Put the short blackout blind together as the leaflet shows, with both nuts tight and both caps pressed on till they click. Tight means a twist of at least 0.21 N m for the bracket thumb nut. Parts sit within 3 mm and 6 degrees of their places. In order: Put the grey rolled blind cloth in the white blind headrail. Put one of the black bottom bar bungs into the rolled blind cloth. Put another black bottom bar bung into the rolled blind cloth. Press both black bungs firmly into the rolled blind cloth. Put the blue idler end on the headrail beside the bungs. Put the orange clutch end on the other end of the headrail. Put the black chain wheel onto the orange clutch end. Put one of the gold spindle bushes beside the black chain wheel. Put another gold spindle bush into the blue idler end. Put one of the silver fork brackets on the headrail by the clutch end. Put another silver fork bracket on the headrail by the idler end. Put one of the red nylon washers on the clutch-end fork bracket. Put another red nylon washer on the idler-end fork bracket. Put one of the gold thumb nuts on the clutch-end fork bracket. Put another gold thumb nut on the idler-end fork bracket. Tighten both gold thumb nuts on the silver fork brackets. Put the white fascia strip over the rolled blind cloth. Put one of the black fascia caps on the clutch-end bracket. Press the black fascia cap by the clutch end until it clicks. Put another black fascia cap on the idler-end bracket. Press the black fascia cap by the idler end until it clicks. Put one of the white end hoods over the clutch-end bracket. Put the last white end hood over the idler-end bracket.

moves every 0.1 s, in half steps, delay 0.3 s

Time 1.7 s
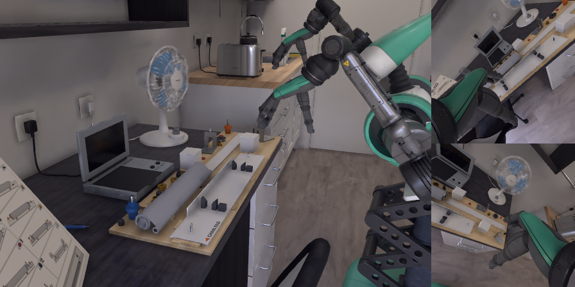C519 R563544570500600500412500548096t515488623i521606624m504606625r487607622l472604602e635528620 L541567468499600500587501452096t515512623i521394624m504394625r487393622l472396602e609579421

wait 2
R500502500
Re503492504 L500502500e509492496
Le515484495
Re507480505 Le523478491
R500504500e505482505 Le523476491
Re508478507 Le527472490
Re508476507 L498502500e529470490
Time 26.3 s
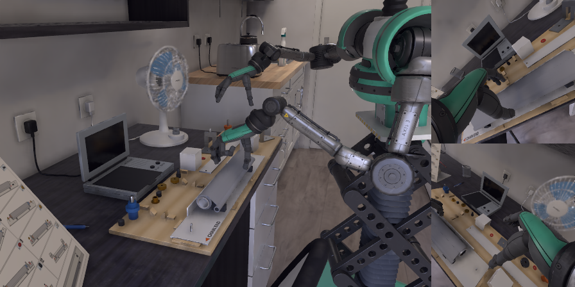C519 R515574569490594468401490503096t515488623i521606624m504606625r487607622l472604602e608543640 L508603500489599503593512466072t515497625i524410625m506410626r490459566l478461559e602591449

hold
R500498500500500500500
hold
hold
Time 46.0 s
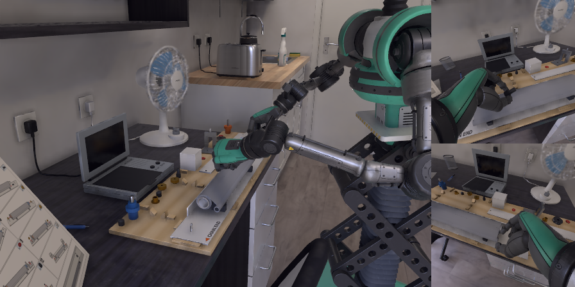C519 R534604543485588454406502534013t515527624i515566625m507544574r490540566l478538559e610562631 L504599478493585553593525472004t522467624i522443626m507455562r490457556l478458551e609582424

R503534493523500491500 L475530401483500506500t501479492i503518493
R502522498513500495500 L479542421485500505500t499480492
R500510498506500499500 L483552446487500505500
R500502500 L489554476489500504500t498481493i503519492
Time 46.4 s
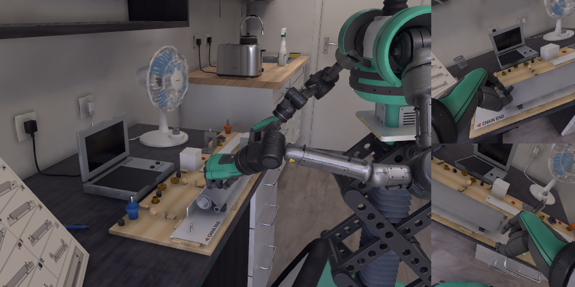C519 R535614542493596475406502533013t515527624i515566625m507544574r490540566l478538559e604569623 L498604456489590542592525469003t523466624i516443625m507455562r490457556l478458551e608578418

L494542499491500504500
L498524509t498482493i502521491
hold
L500502502
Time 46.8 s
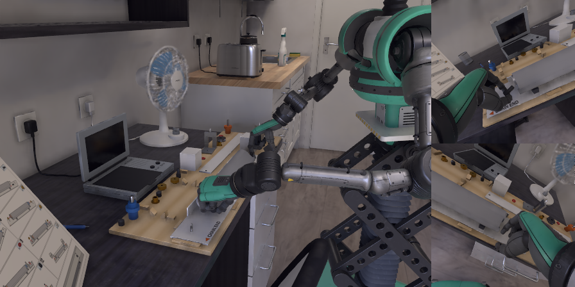C519 R535616542494598479406501534013t515527624i515566625m507544574r490540566l478538559e602571621 L495614446487593534591525467003t522465624i518441626m507455562r490457556l478458551e606577417

hold
Lt498481493
hold
hold
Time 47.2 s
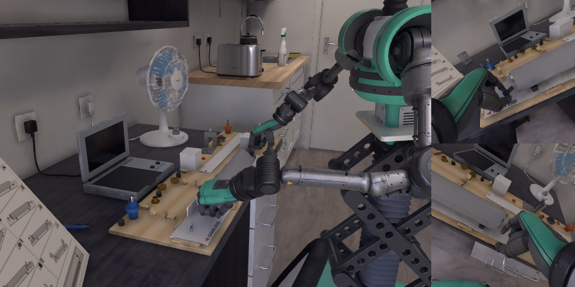C519 R535616542494598479406501534013t515527624i515566625m507544574r490540566l478538559e602571621 L495616447486593533591526466003t521466624i516441626m507455562r490457556l478458551e606578419

R499500496 L500500500496506501500
R496502493 L500500500492512502500
R496504491 L498500500487520505500
R496504491 L498502502485526505500t499481494
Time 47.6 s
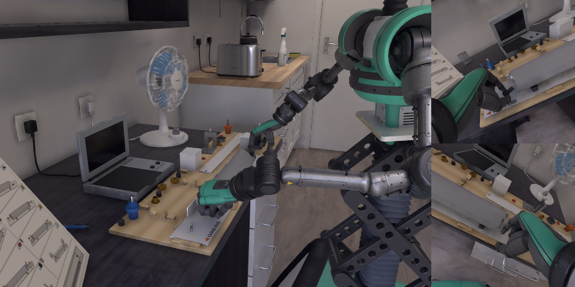C519 R535616542494598479406501534013t515527624i515566625m507544574r490540566l478538559e602571621 L495616447486594532591525466003t519465624i516441626m507455562r490457556l478458551e606578419

R499502494 L498502502483528508500
L501502504485526505500
L501502504489518504500
L501500504492510502500
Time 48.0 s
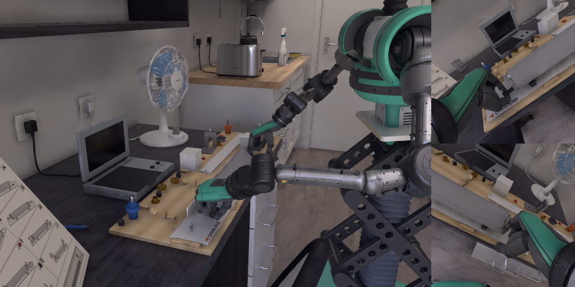C519 R534617540494598479406501534013t515527624i515566625m507544574r490540566l478538559e602572619 L494617447487596525584524451003t518466624i516441626m507455562r490457556l478458551e603576417

hold
L500498502
hold
hold
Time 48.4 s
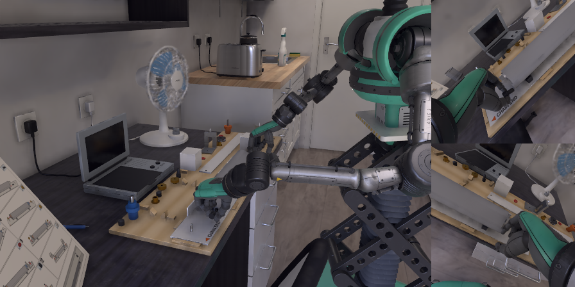C519 R534617540494598479406501534013t515527624i515566625m507544574r490540566l478538559e602572619 L495617448487597519577522440003t517466625i516442626m507455562r490457556l478458551e601575417

hold
L500500498502494500500
L502500498504486499500
L502500498508478498500
L502500500508474498500
L502500500508476498500
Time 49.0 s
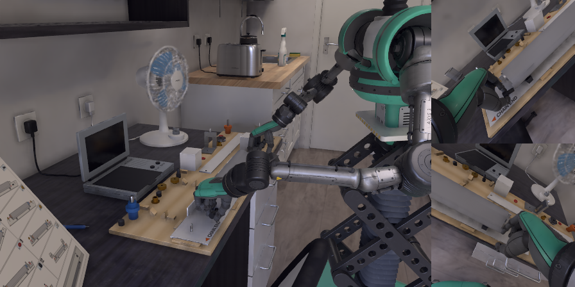C519 R534617540494598479406501534013t515527624i515566625m507544574r490540566l478538559e602572619 L495617448487597519578522441003t517466625i516442626m507455562r490457556l478458551e601575416

L502500502504484499500t500480493
L500500500502492500500
hold
hold
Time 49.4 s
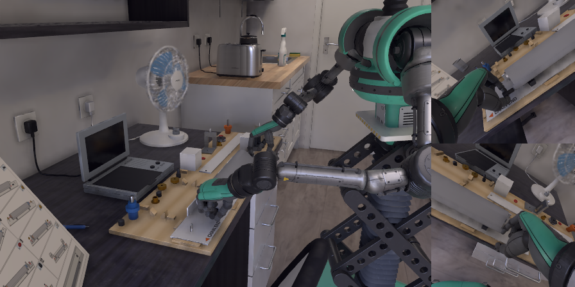C519 R534617540494598479406501534013t515527624i515566625m507544574r490540566l478538559e602572619 L495617448485596523586524455003t517466625i516442626m507455562r490457556l478458551e605577417

hold
hold
L500498500502496498500
L500498500502492498500t503480493
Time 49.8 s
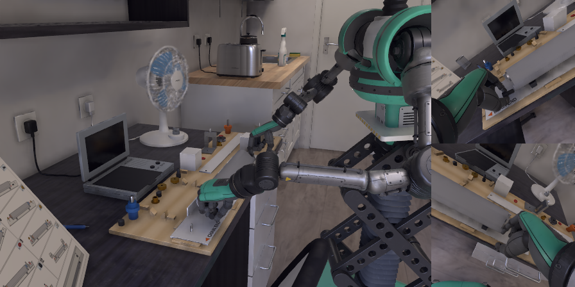C519 R534617540494598479406501534013t515527624i515566625m507544574r490540566l478538559e602572619 L495617448484596523588524459003t514466624i516442626m507455562r490457556l478458551e606577418

L500498500504490499500
L502498500502492500500
L500498502502496500500
hold
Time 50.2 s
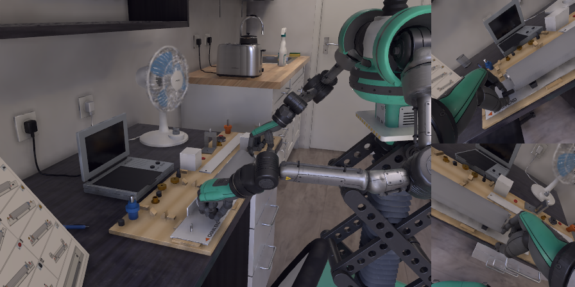C519 R534617540494598479406501534013t515527624i515566625m507544574r490540566l478538559e602572619 L495617448485596523589524461003t514466624i516442626m507455562r490457556l478458551e606577418

L500500500
hold
hold
L500500502500496500500t504480493
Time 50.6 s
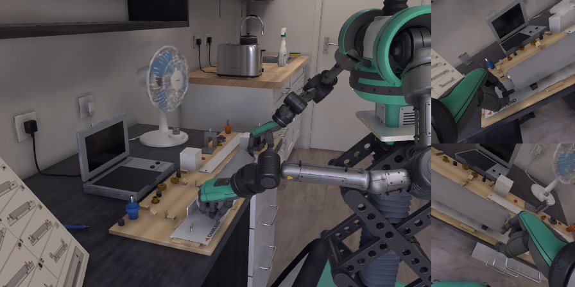C519 R534617540494598479406501534013t515527624i515566625m507544574r490540566l478538559e602572619 L495617448484596524591524465003t514466624i516442626m507455562r490457556l478458551e607578418

L503500504502490500500
L504502507504490499500
L504500509502492500500
L504500511500492500500
L504500511
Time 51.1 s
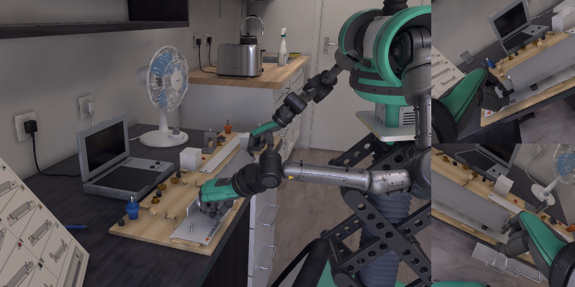C519 R534617540494598479406501534013t515527624i515566625m507544574r490540566l478538559e602572619 L495617448483596524592524469003t515466624i516442626m507455562r490457556l478458551e608578419

L504500511500496500500
L504500509
hold
hold
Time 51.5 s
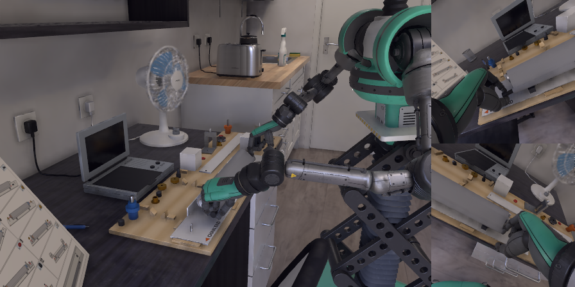C519 R534617541494598479406501534013t515527624i515566625m507544574r490540566l478538559e602572619 L496617450482595524593524473003t514466624i516442626m507455562r490457556l478458551e609579420

hold
Ri501501500 Lt506480492i504520492
hold
hold
Lt505482493i499522491
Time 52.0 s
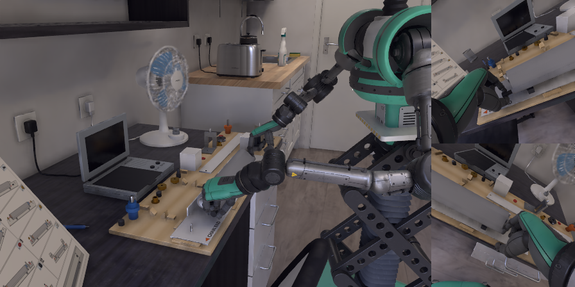C519 R534617541494598479406501534013t515527624i515566625m507544574r490540566l478538559e602572619 L496617451482595524593524474003t514466624i516441626m507455562r490457556l478458551e610580420

hold
hold
L503502505t507482493i498522490
hold
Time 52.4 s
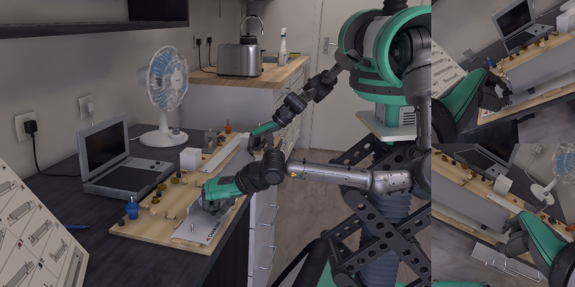C519 R534617541494598479406501534013t515527624i515567625m507544574r490540566l478538559e602572619 L496617450482595524593524474002t515465624i522441626m507455562r490457556l478458551e610580420

hold
Ri500499500 Lt508480493i503518493
hold
hold
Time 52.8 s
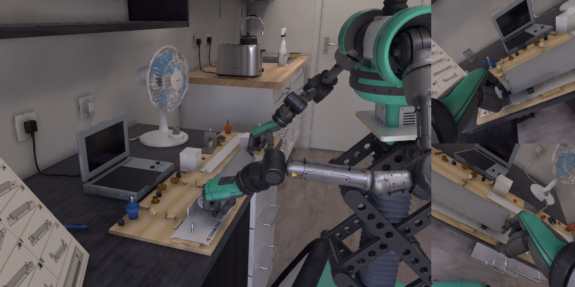C519 R534617541494598479406501534013t515527624i515567625m507544574r490540566l478538559e602572619 L496617451482595524593524474003t515466624i516442625m507455562r490457556l478458551e610580421

L500500500t503489497i501510497
Lt499500500i500501500
Ri501499501 Lt499501500i500499500
L500500498t500501500i500499500
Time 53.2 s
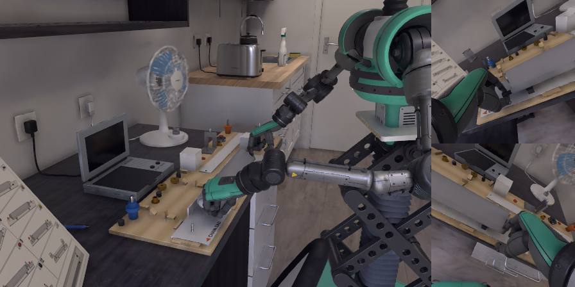C519 R534617541494598479406501534013t515527624i515567625m507544574r490540566l478538559e602572619 L496617451482595524593524474003t516466624i516442626m507455562r490457556l478458551e610580421

L498500492t501501499i500498499
L495498485t501502500i500497500
Ri500499499 L495498478499500494500t500506500i499492500m500501504r500502503l501502502
L497496476498504488500t500505500i499494500r500503504l500501502
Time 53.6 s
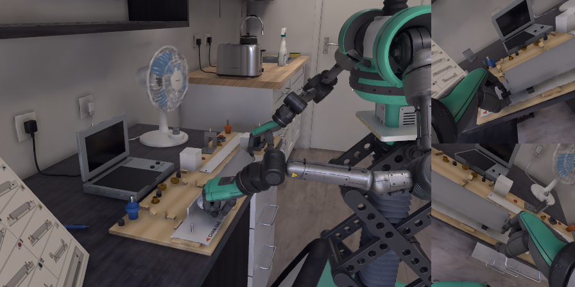C519 R534617540494598479406501534013t515527624i515567626m507544574r490540566l478538559e602572619 L496617450482595524593524474007t514469624i516440626m507455562r490457556l478458551e610580420

Ri499500499 L506496480493508477500t500502500m500501508r500500505l500501504
L512494487492510471500m499500505r500501503l500501503
L512494491494508473500m499500504l501503504
Ri500501500 L509496496495506478500i500501500m500500502r500500502l501502503
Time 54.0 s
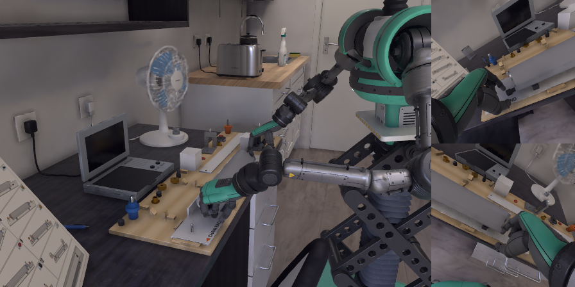C519 R534617540494598479406501534013t515527624i516566625m507544574r490540566l478538559e602572619 L496617446488597523594519472015t515474624i515433626m507456566r490459559l478459553e608578419

L505498497498504488500m500500502r500500502l501501504
Lm500500502r500500502
Lm500500502r500500502
Lm500500502r500500502
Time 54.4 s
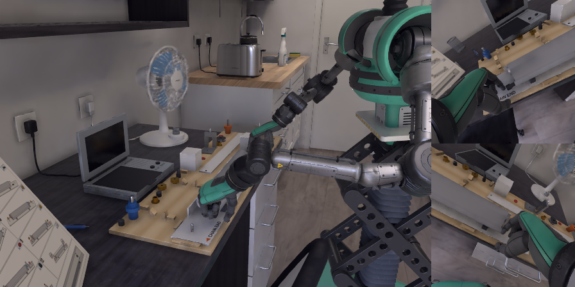C519 R534617540494598479406501534013t515527624i515566625m507544575r490540566l478538559e602572619 L499617445506598519594501467014t515473624i515433626m506456571r490459562l479462557e601574415

Lm500500502r500500502
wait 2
R500500498 L502498502
R499498496 L502496502498502500500
R499498494 L503498504
R496498493 L504498507
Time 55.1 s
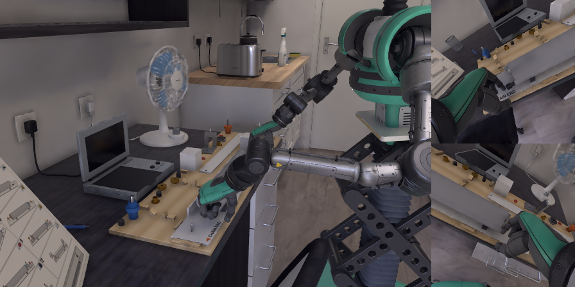C519 R534617540494598479406501534013t515527624i515566625m507544575r490540566l478538559e602572619 L499617444507598519594500466014t515473624i515433626m506457574r490460566l479461560e601574415

R496500491 L504500509
R498500490 L504498509
R498498488 L504498511
R497498486 L505500515
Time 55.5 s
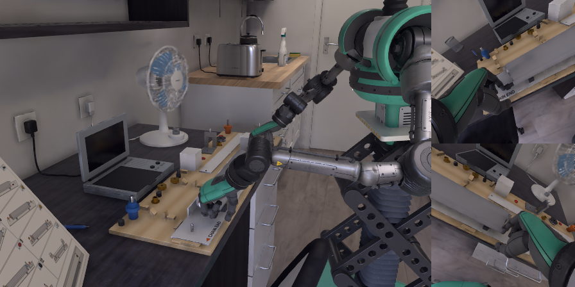C519 R534617539494598479406502534013t515527624i515567625m507544575r490540566l478538559e601572618 L499616445507598518594500465014t515473624i515433626m506457574r490460566l479461560e601573415

L508502519
L508504521i501503499
R498498488i501499501 L511504522i501504499
L512504526i501505499
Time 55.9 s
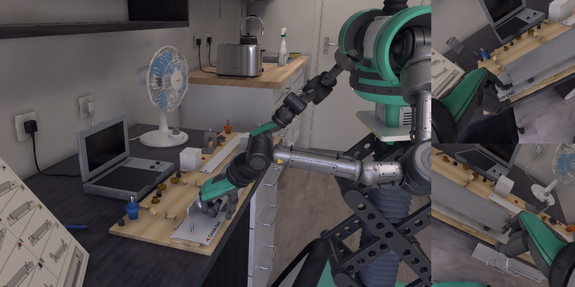C519 R534617539494598480406501535013t515527624i515567625m507544575r490540566l478538559e600573617 L499615445506598517594500466015t515473624i514431626m506457574r490460566l479461560e601573415

R497498486 L512504528
Ri501498500 L511504530i502506499
L510504529i502506499
R497498486i501497499 L509502525i502506499
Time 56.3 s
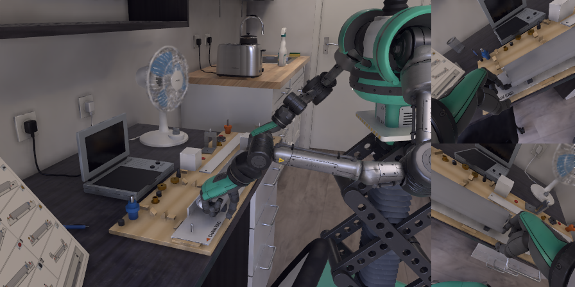C519 R534617539494598481406501535014t515527624i514568626m507544574r490540566l478538559e600573616 L500615446505598517594500467015t515473624i514430626m506456574r490460566l479461560e602574415

L509502523i502506499
hold
Li502507499
Ri502497499
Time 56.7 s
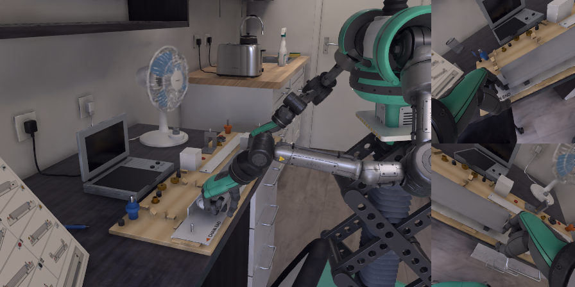C519 R534617539494598481407501535013t515527624i514567626m507544574r490540566l478538559e600573616 L501615448505598517595500467014t515473624i514432625m506456574r490460566l479461560e602574415

Li502507499
hold
Ri502496500 Li502507499
hold
